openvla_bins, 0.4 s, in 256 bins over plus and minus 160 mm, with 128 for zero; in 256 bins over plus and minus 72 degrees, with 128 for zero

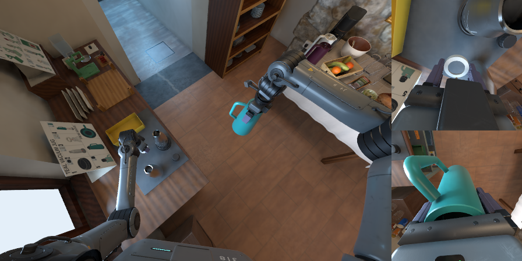R 267 -81 685, 1 36 93, 69 -68 26, 90. L -328 109 895, 0 37 93, 87 45 -18, 58. Base. Camera 1896, 0 -36 -93

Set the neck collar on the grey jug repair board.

128 128 128 128 128 128 216 111 167 187 128 128 128 130 128 128 128
